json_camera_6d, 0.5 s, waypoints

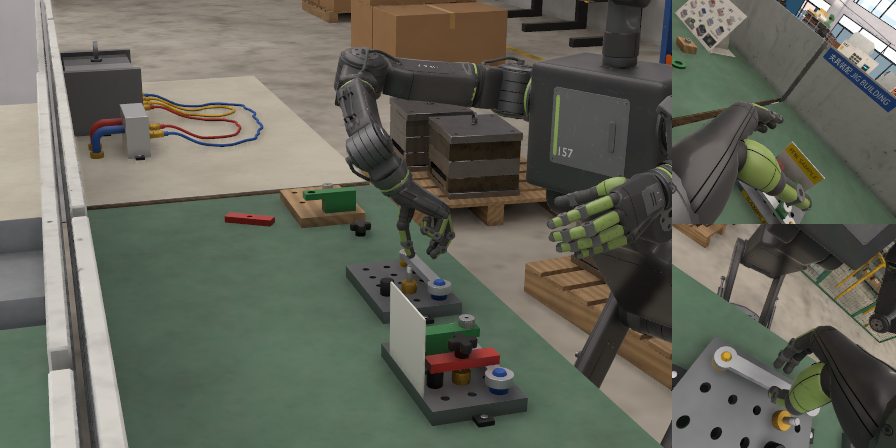R 152 46 1798, -1 95 32, 97 -7 22, 24, tips 15 26 125, 24 64 126, 6 65 125, -10 43 56, -22 42 51. L 306 -14 1396, -91 23 34, 26 -31 91, 96, tips 15 12 123, 21 -106 124, 4 -106 125, -13 -107 122, -28 -104 102. Base. Camera 710, -1 -94 -33
{"right": {"position": [0.152, 0.046, 1.798], "rotation": [-0.234, -0.314, 0.920, 0.972, -0.066, 0.224], "gripper": 0.024, "thumb": [0.015, 0.026, 0.125], "index": [0.024, 0.064, 0.126], "middle": [0.006, 0.065, 0.125], "ring": [-0.010, 0.043, 0.056], "little": [-0.022, 0.042, 0.051]}, "left": {"position": [0.306, -0.014, 1.396], "rotation": [-0.315, -0.922, -0.223, 0.265, -0.311, 0.913], "gripper": 0.096, "thumb": [0.015, 0.012, 0.123], "index": [0.021, -0.106, 0.124], "middle": [0.004, -0.106, 0.125], "ring": [-0.013, -0.107, 0.122], "little": [-0.028, -0.104, 0.102]}, "base": [0.000, 0.000, 0.000]}

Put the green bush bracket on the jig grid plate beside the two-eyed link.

{"right": {"position": [0.115, -0.028, 1.876], "rotation": [0.194, -0.091, 0.977, 0.955, 0.244, -0.167], "gripper": 0.054, "thumb": [0.016, 0.013, 0.125], "index": [0.024, 0.081, 0.126], "middle": [0.006, 0.081, 0.125], "ring": [-0.010, 0.041, 0.064], "little": [-0.022, 0.040, 0.058]}, "left": {"position": [0.306, -0.015, 1.398], "rotation": [-0.315, -0.923, -0.222, 0.265, -0.310, 0.913], "gripper": 0.096, "thumb": [0.015, 0.012, 0.123], "index": [0.021, -0.106, 0.124], "middle": [0.004, -0.106, 0.125], "ring": [-0.013, -0.107, 0.122], "little": [-0.028, -0.104, 0.102]}, "base": [0.000, 0.000, 0.000]}
